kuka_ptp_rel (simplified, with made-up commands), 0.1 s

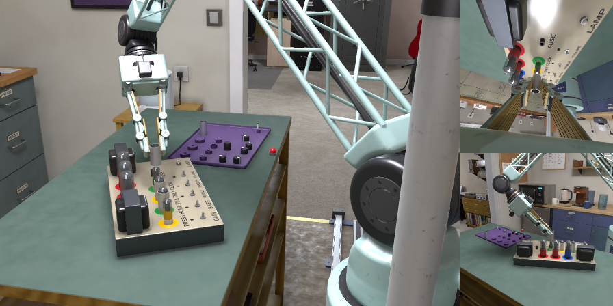R joints 21 45 87 15 91 16, 669 -154 156, -51 48 -71, -69 -72 0, 25. Torso joints 101. Base. Camera -98 750 595, 48 -80 -37, -86 -52 -1

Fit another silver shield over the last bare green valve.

PTP_REL {A1 0.00, A2 0.30, A3 0.23, A4 0.00, A5 -0.53, A6 -0.15}
GRIP(0.0)
